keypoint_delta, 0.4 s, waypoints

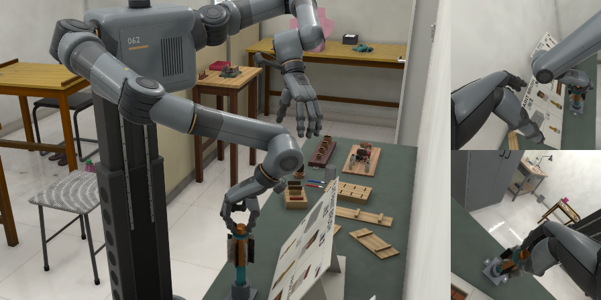R 29 659 1053, 0 100 0, -98 1 19, 21, tips 17 27 124, 25 64 125, 6 65 125, -13 40 66. L 167 450 1206, -14 99 -8, -46 0 89, 96, tips 17 13 122, 29 -106 123, 6 -107 125, -18 -107 121. Base. Camera 885, -1 39 92, 100 1 0

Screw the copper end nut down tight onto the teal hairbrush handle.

R499500500474501488526501514t501512497i500495498m500495498r500500495 L500500500 B500500500
